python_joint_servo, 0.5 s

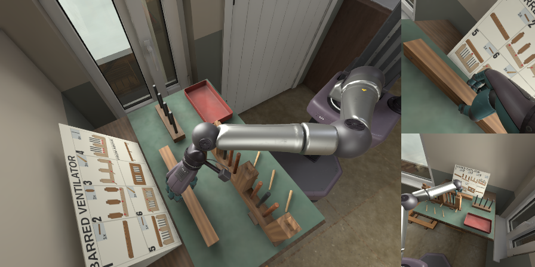R joints -9 76 -81 57 101 64 -51, 750 -193 51, 0 0 -100, 100 -4 0, 32, tips 16 23 124, 22 71 125, 5 69 125, -13 65 121, -27 65 109. Torso joints 557. Base. Camera 812 0 707, -33 -42 -85, -72 69 -6
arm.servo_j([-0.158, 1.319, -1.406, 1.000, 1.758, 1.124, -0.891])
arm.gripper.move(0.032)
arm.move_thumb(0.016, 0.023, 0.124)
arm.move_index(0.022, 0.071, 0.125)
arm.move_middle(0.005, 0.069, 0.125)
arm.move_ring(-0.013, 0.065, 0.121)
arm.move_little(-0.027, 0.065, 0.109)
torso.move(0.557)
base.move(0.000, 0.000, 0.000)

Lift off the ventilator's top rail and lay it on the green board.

arm.servo_j([-0.159, 1.324, -1.401, 1.003, 1.762, 1.117, -0.896])
arm.gripper.move(0.037)
arm.move_thumb(0.016, 0.019, 0.125)
arm.move_index(0.022, 0.075, 0.126)
arm.move_middle(0.005, 0.072, 0.126)
arm.move_ring(-0.013, 0.068, 0.121)
arm.move_little(-0.027, 0.069, 0.109)
